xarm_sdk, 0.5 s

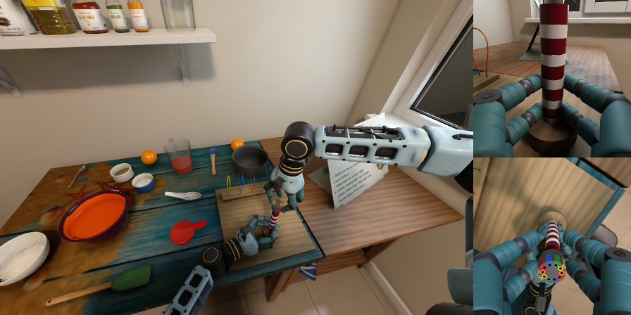R 421 -226 943, 0 0 -100, -87 -49 0, 22, tips 19 -20 131, 19 19 131, -19 21 132, -19 -21 132. L 411 -205 820, 31 -95 -1, -95 -31 0, 14, tips 18 16 130, 19 -14 130, -19 -15 130, -19 15 130. Base. Camera 135 -20 1389, 74 -17 -64, -22 -97 0
right.set_servo_cartesian([421.2, -225.7, 943.1, -179.9, 0.1, -60.7])
right.set_gripper_position(168)
right.move_thumb(18.7, -19.6, 131.0)
right.move_index(18.6, 18.6, 131.3)
right.move_middle(-18.6, 21.2, 132.3)
right.move_ring(-18.6, -21.4, 132.1)
left.set_servo_cartesian([410.7, -205.4, 820.0, 173.8, -89.2, -65.4])
left.set_gripper_position(105)
left.move_thumb(18.4, 15.6, 130.0)
left.move_index(18.6, -14.4, 130.2)
left.move_middle(-18.6, -14.9, 130.4)
left.move_ring(-18.6, 15.1, 130.3)
base.move(0.0, 0.0, 0.0)

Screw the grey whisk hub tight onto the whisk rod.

right.set_servo_cartesian([400.4, -224.6, 941.9, -179.9, -0.1, -129.0])
right.set_gripper_position(153)
right.move_thumb(18.7, -18.7, 131.0)
right.move_index(18.6, 17.9, 131.4)
right.move_middle(-18.6, 12.6, 129.8)
right.move_ring(-18.6, -12.7, 130.2)
left.set_servo_cartesian([410.7, -205.1, 817.3, 178.6, -89.0, -70.2])
left.set_gripper_position(4)
left.move_thumb(18.5, -20.4, 106.0)
left.move_index(17.6, 35.6, 77.1)
left.move_middle(-18.6, 35.1, 74.0)
left.move_ring(-19.6, -34.8, 73.4)
base.move(0.0, -0.1, 0.0)
